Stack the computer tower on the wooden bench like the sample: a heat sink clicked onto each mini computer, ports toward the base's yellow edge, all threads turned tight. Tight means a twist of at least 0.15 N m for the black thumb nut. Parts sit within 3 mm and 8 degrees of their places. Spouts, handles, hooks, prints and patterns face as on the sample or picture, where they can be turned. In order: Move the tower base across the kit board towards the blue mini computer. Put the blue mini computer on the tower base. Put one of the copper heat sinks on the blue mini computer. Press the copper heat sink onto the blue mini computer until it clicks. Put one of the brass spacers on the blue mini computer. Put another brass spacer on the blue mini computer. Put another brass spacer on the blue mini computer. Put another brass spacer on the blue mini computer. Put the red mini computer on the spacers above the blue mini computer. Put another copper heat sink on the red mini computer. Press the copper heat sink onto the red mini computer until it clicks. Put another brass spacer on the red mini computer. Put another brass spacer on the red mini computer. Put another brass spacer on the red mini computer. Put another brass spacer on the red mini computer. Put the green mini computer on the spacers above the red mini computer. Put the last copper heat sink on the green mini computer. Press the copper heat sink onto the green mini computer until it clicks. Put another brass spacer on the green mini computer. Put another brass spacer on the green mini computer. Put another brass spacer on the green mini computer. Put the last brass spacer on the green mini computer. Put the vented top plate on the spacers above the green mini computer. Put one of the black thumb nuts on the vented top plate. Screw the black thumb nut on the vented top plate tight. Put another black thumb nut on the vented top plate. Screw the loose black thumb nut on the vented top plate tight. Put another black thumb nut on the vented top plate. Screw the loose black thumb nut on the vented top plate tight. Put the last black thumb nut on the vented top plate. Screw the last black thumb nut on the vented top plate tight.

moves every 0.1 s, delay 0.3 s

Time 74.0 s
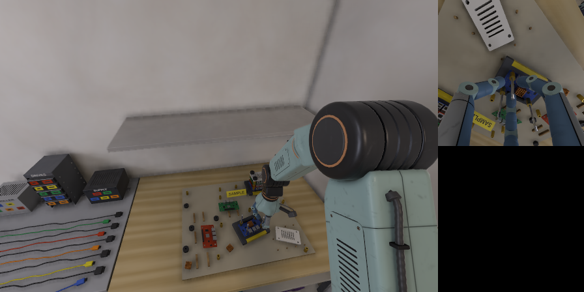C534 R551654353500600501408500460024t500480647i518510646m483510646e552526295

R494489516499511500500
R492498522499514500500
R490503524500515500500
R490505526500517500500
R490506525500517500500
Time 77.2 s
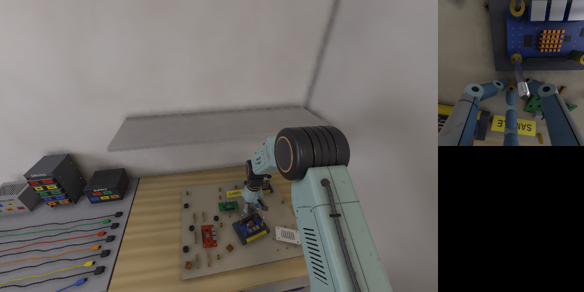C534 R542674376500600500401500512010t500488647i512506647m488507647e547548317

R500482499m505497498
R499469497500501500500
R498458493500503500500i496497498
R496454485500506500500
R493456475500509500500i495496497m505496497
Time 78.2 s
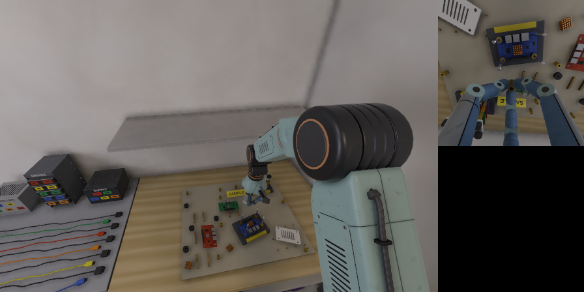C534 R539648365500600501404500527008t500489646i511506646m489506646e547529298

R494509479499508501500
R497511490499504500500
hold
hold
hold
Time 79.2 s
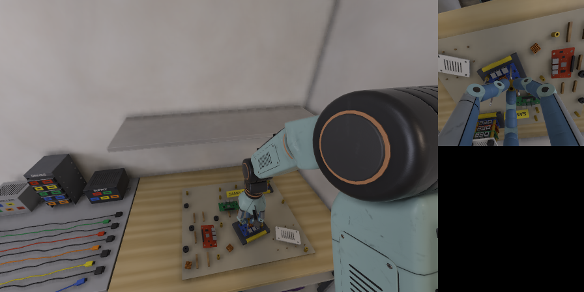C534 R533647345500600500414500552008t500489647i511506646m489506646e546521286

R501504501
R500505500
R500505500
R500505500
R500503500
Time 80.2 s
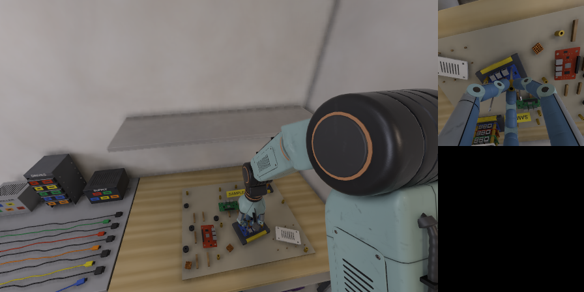C534 R534650345500600500415500552008t500489647i511506646m489506646e545523288

R500524500
R500525500
R500524500501500500500
R500520500t500504498i496498498m504497498
R500515500
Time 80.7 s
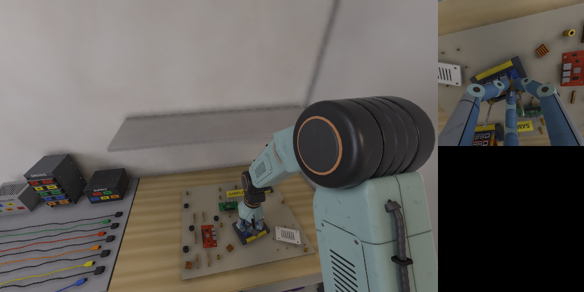C534 R534662345500600500415500552008t500489647i511506646m489506646e544528296

R500508500
hold
Ri495497497m504495497
Rt500504498i494496497m505495497
Ri495497498m504496498
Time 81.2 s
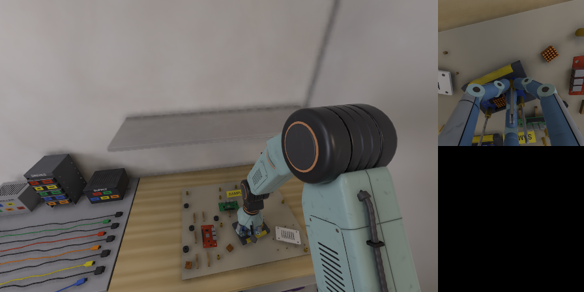C534 R534668345500600501415500552008t500489646i511506646m490507646e543531300

Rt500501499i498499499m501499499
R501500500t500499500i501501500m499501500
Rt500497500i503502500m497502500
Rt500495500i504503500m495502500
Rt500491500i506503500m494503500
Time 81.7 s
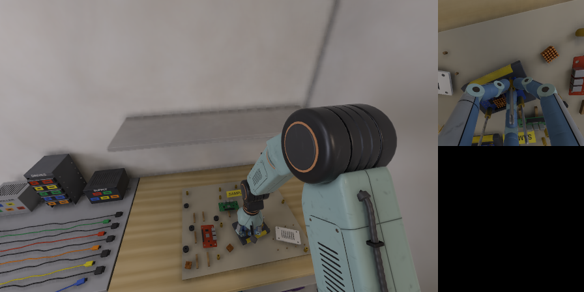C534 R534668345500600501415500552009t500489646i512507647m489508646e543531300

Rt500493501i503502500m496502500
R500498500t500493500i504502500m495502500
R500488500t500493500i506503500m494503500
R500476500i505503500
R500464500
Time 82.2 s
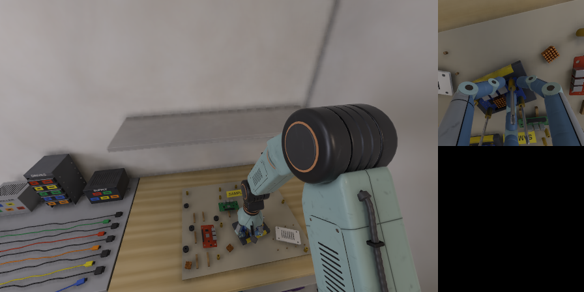C534 R534668345500600501415500552025t500479646i517510647m483511646e543531300

R499456500
R499456500
R498461500499498500500m499500500
R494475500499496501500
R489490501499493502500
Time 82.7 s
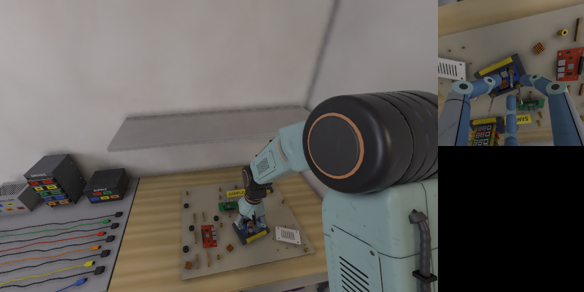C534 R534648345500600501415500552036t500474646i522513647m478513646e546522287

R484503501500490503500
R481512502500488503500
R477517502500485504500
R475520501500484505500
R475521501501484505500
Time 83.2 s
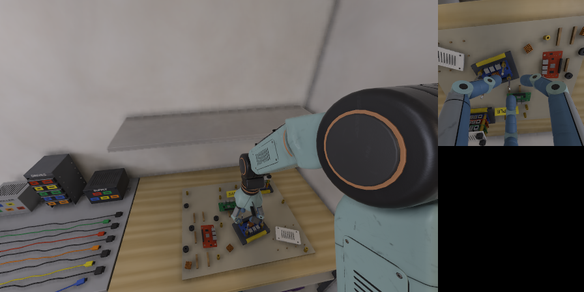C534 R527644345496600500408497539036t500474646i522513647m477513646e545521285

R475521501501483505500
R474522501501483506500
R474522502501483506500
R475521502502484505500
R478519501502486505500
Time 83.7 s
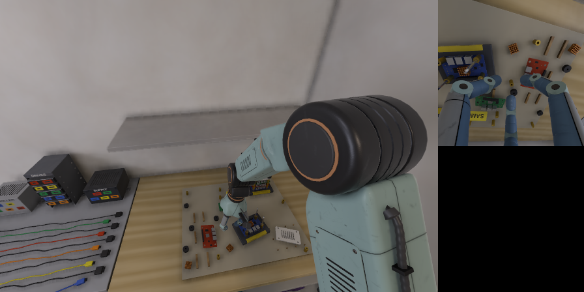C534 R514654346488599498401489511036t500474646i522513647m477513646e540526292

R482515500502488504500
R487510501502491503500
R493506500
hold
hold
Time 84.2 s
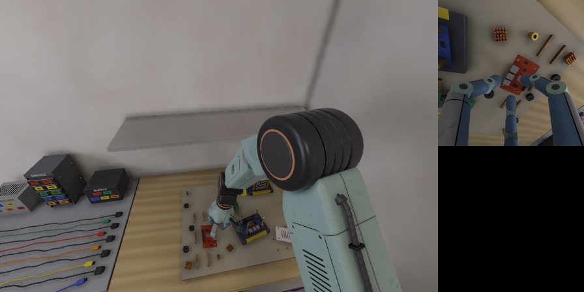C534 R502664347481598497403481484036t500474646i522513647m477513646e534533300

hold
R498511500
R496522500
R496523500
R496519499
R498511499
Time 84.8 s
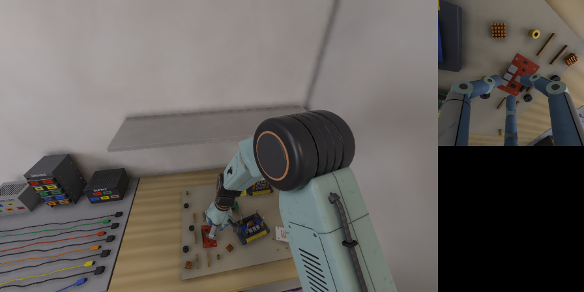C534 R500668347480598497404480482036t500474646i522513647m477513646e531537304

hold
R500501500
Rt500499501
Rt500504501i495497500m505497500
Rt500502501i498499500m501499500
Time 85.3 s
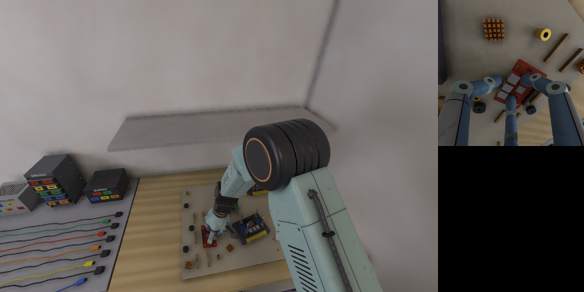C534 R499675347480598497404480482036t500474646i522513647m477513646e530540306

Rt500504499i494496498m506497498
Rt500508497i489494496m510494496
Rt500509496i489494495m511494495
Rt500507498
R500498500t500506498i494496497m506496498
R500490500
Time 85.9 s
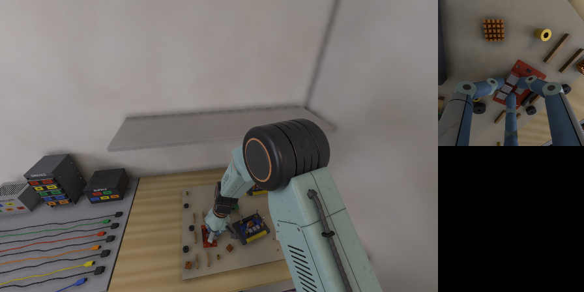C534 R499675347480598497404480482018t500480645i513508644m486508644e530540306

R500478500t500506498
R500466500t500507498i495495498
R501458500499501500500
R505458500498505499500
R512462501498511498500t500508497i494495497m505495497
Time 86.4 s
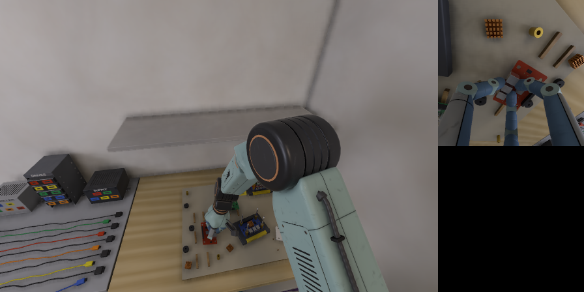C534 R499666347480598497404480482016t500481646i512508644m488508644e532534301

R525473503496522496500
R537483504493533493500
R543489504493539492500
R545490504494541491500
R546491504495543490500
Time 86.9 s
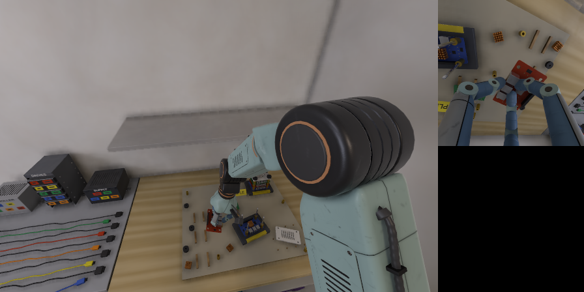C534 R510649347485599497402486516015t500481646i511508644m488508644e539525291

R545491504497542490500
R542495504498539491500
R535500503499532493500i495494497
R522508503500521495500
R510514501500510497500
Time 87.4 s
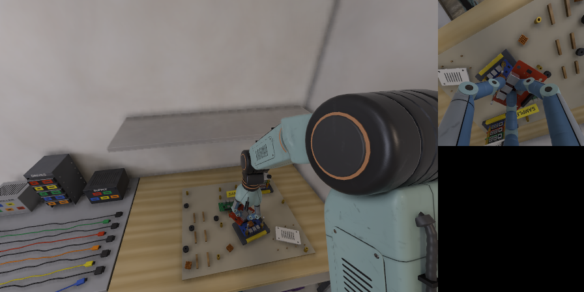C534 R535644349499600495442503581015t500481646i511508644m488508644e546523289

R503510500
R501503500500501499500
hold
Ri496494497m504494497
hold
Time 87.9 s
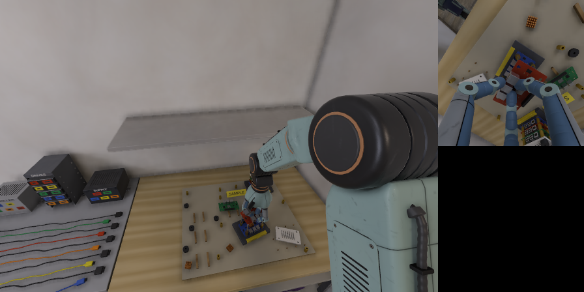C534 R541648350503600495460506591015t500481646i512508645m488508644e548524291

R499502501
R499505501
R499505500501499500500
R499505500
R500505500
R500505500
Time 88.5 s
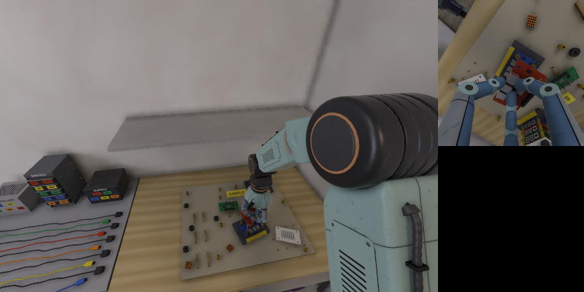C534 R541649350503600495459505591015t500481646i512508645m488507644e547525292

R500505500
R500505500
R500505500
R500505500
hold
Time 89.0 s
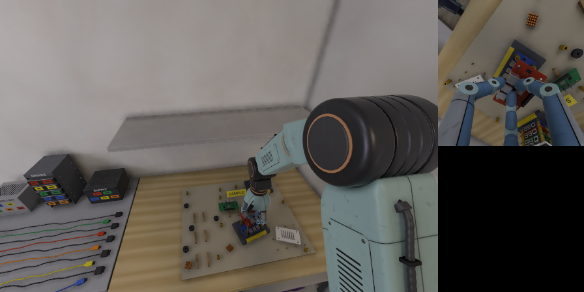C534 R541652350503600496459505591015t500481646i512508645m488507644e547526294

R500500500
Rt500509496i497494498m503495498
hold
hold
hold
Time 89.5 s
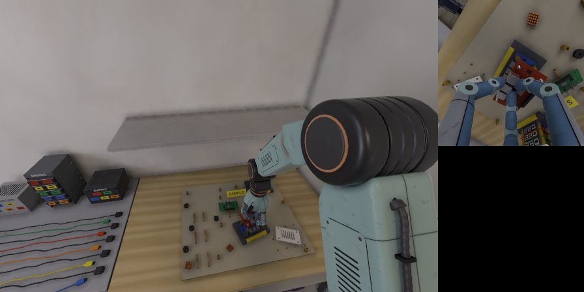C534 R541653350503600496459505591015t500481646i512508644m488507644e547526294

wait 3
R500500499499500501500
hold
R500501499
hold
hold
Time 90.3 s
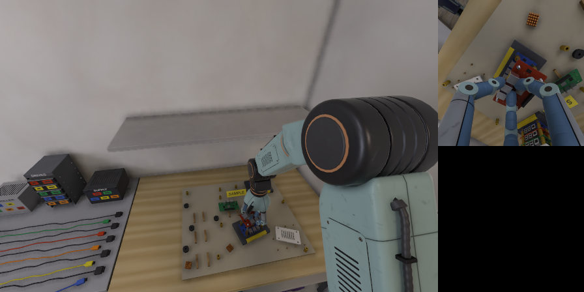C534 R541653350502600495459505591016t500481646i512508645m488507644e547526295

Rt500510495m503494498
R500501499
hold
hold
hold
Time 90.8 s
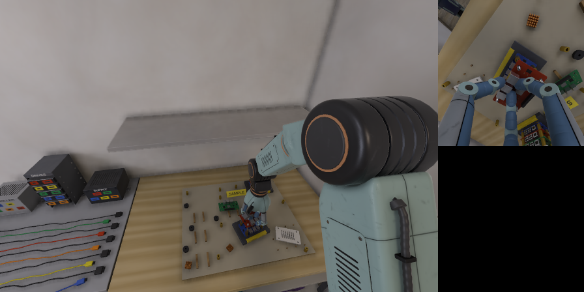C534 R541653350502600495459506591015t500481646i512508645m488507644e547526295

R500507500501500500500
R500514499502500501500
R501518499503500501500
R501517499503500501500
R500517499503500501500
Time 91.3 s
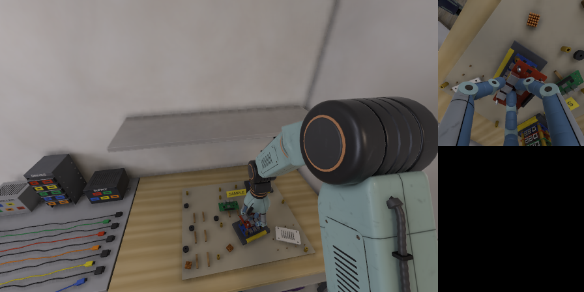C534 R541657350501600496459504591015t500481646i512508645m488507644e547527296

R500515499502500501500
R500508500501500501500
hold
hold
Rt500507497i498495498m502495498
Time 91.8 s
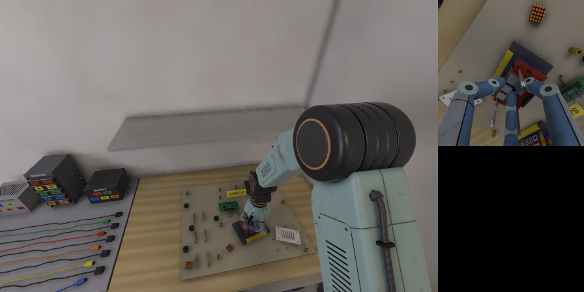C534 R541665349500600501459499591015t500481646i512508645m488507644e547530300

R500499500t500502499i499498499m501498499
Rt500499500i501501500m499501500
Rt500497500i503501500m497502500
hold
Rm498500500
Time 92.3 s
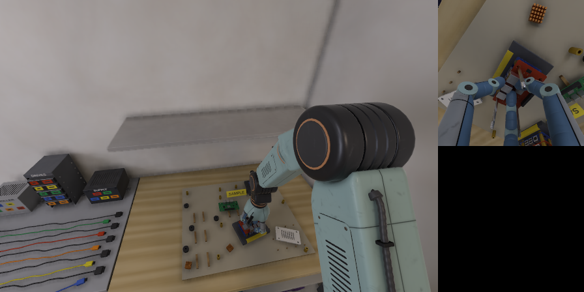C534 R541664349500600501459499591017t500480646i512509645m488508644e547530300

R500498500t500497500i506503501m495502501
R500487500i507503501m494503501
R500475500t500497500i506503501m494503501
R500464499500499500500i504502501m495502502
R498460498500497500500t500499501
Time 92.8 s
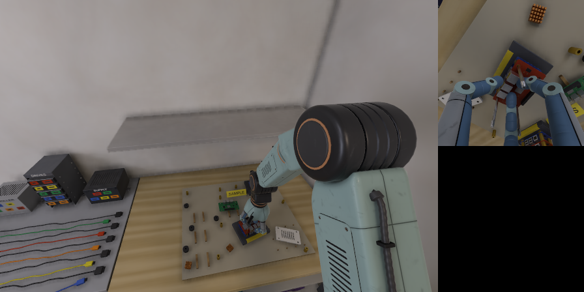C534 R541662349500600501459499591028t500476646i518511646m482511645e547529298

R491468496500488500500m498501501
R484483492500477500500i501500500
R476499488499466499500
R470510485499457499500
R467516483500453500500
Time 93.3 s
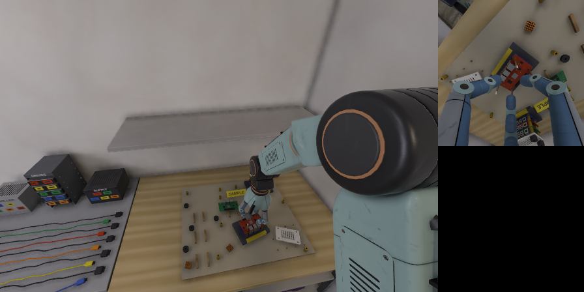C534 R537646348499600501442499582036t500474647i522513646m477513647e547521286

R466520482500452500500
R468526482500453500500
R472530485499459500500
R482529490499473500500
R491525495500486501500
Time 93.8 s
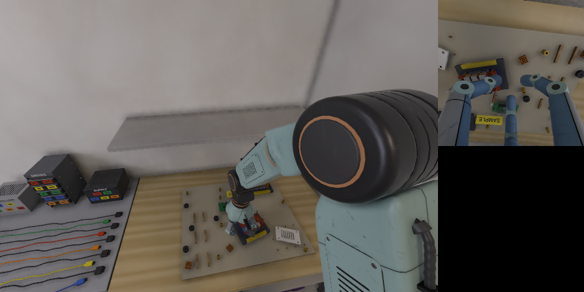C534 R521653339500600500401500517036t500474647i522513646m477513647e541523287

R497514498
hold
hold
R500511500500500500500
R500522500500499500500
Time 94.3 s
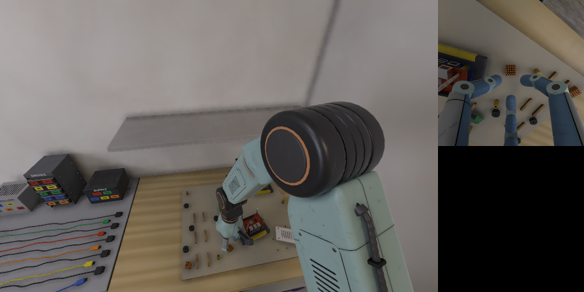C534 R514665336500600500402500481036t500474647i522513646m477513647e534529294

R500523500
R500518500
R500511499
hold
R500500500
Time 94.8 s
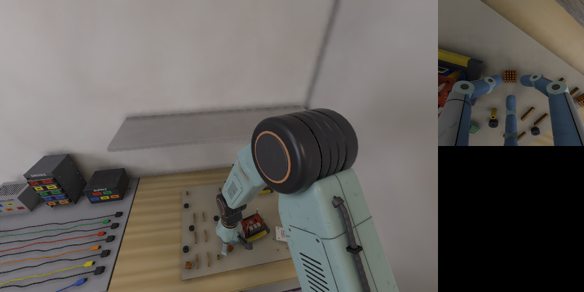C534 R514674335500600500402500481036t500474647i522513646m477513647e531534300

hold
Rt500506500i497498501
hold
Rt500507500i496498501
Ri496498501
Ri496498501
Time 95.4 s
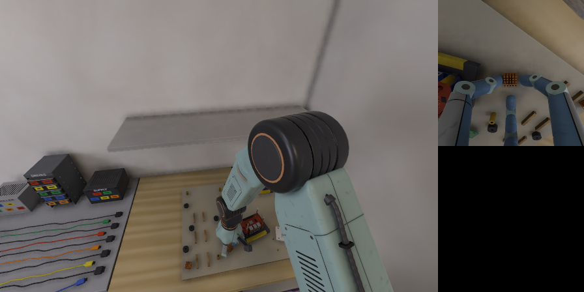C534 R514675335500600500402500481032t500478647i521512647m477513647e531534301

Rt500502499i496497500
Rt500504499i495496499
Rt500505498i495495498
Rt500506498
Rt500506497
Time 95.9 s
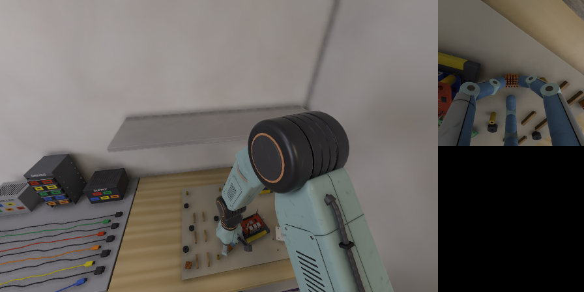C534 R514675335500600500402500481027t500482647i517511649m477513647e531534301

hold
hold
R500490500
R500479500
R500467500
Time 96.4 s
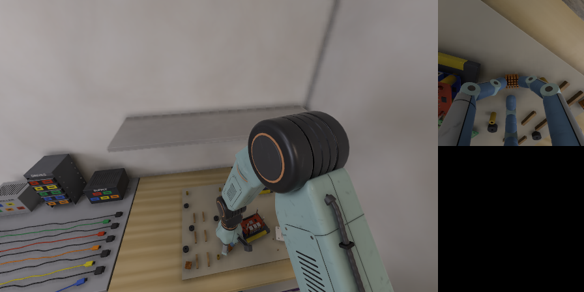C534 R514675335500600500402500481026t500483646i517511649m477513647e531534301

R501459501
R504458504500502500500
R510462508500504500500
R520472517499508500500
R529480526499512500500
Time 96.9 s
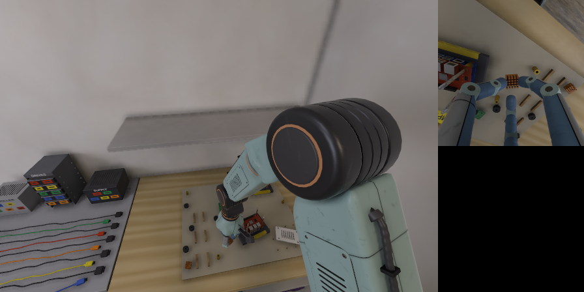C534 R515657336500600500402500482026t500484646i517512649m477513647e537524289

R534486530500513499500
R534490530500513499500
R531495527500513500500
R528499525500512500500
R518507516500507499500
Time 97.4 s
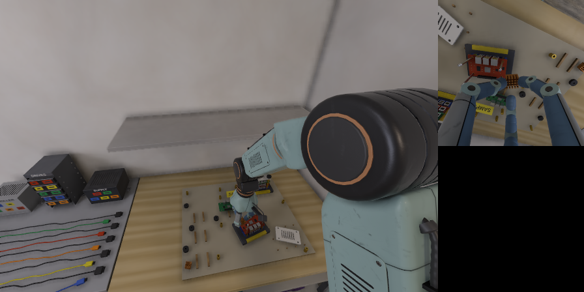C534 R530646349500600499400500502026t500484646i517512649m477513647e544523288

R509512508501503499500
R503509503
R501503500
hold
hold
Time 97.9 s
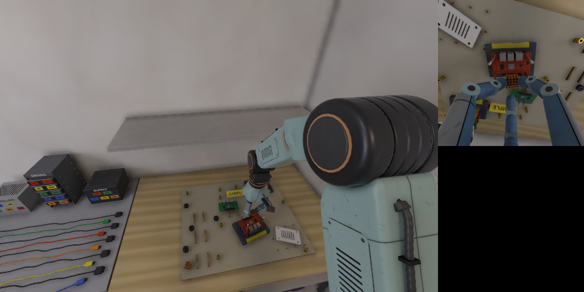C534 R539649357500600500401500515026t500484646i517512649m477513647e547526294

R499509500500501500500
R499520500
R500526500
R500525500
R500523500
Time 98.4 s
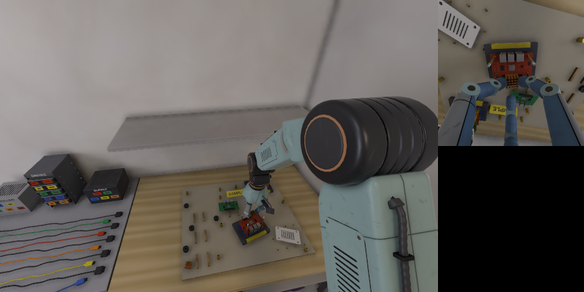C534 R539653357500600500401500515026t500484646i517512649m477513647e547528297

R500517500
R500509500
hold
hold
Rt500499500i498497499
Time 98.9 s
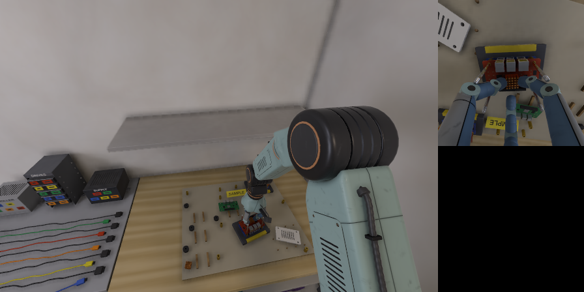C534 R539663357500600500401500515026t500484646i517511649m477513647e546533303

R500499500t500499500i500499500
R500496500t500498500i502501500m498501500
R500494500t500497500i504502500m496502500
R500492500t500496500i504503500
R500491500t500496500i505503499m501500500
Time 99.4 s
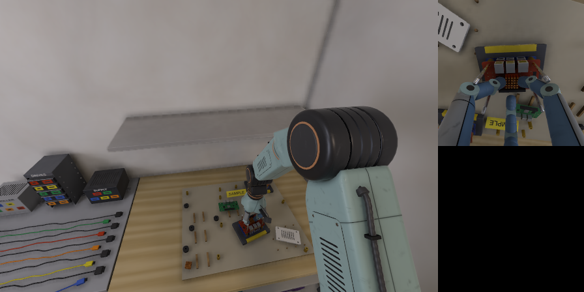C534 R539663357500600500401500515028t500482646i517512649m477513647e546533303

Rt500496500i504501499m504498500
Ri501499498
R500500500
hold
Rt500505500i495497500m504497500
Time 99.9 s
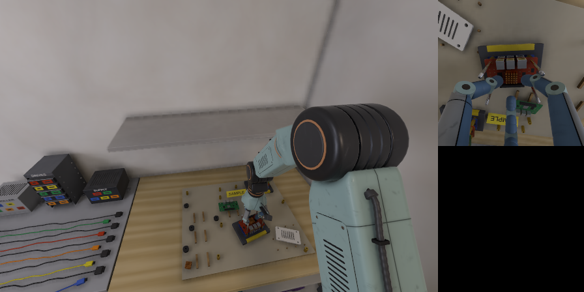C534 R539660357500600500401500515036t500476646i523514648m477513647e546531301

R500500500499500500500m504497500
R500500500498499499500t500505500i495497500m505497500
R500501500t500505500i495497500m505497500
R499501500499499499500t500505500i495497500m505497500
R499501500498499499500t500505500i495497500m505497500
R500500500498499500500t500505500i495497500m505497500
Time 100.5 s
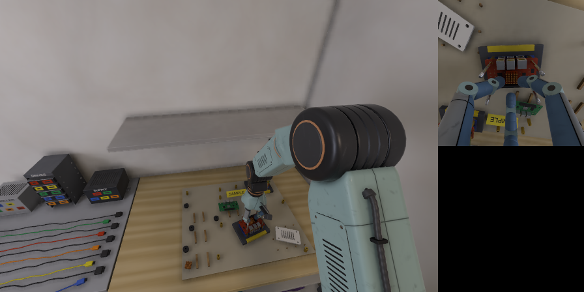C534 R539660357501600498401501514022t500481646i517510647m483510647e546531301

R500500500498499500500t500505500i495497499m505497499
R500501499498499499500t500501500i498499499m502499499
R499501500498499499500t500507496i489493494m511494494
R499501500t500501500i499499500m501500500
R500505500499499500500t500508497i491494495m509495495
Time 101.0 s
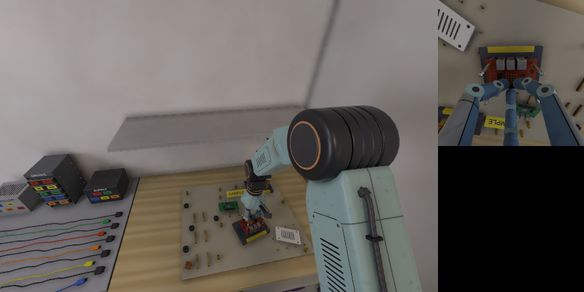C534 R539660357502600495401502513008t500489647i510506647m490506647e546532302

R500508500t500509496i489494493m511494493
R500509500t500515491i481489486m519489486
R500510500t500499501i500500501m500500501
R499513500t500503499i494496497m506497497
R499515500t500509496i487492492m513493492
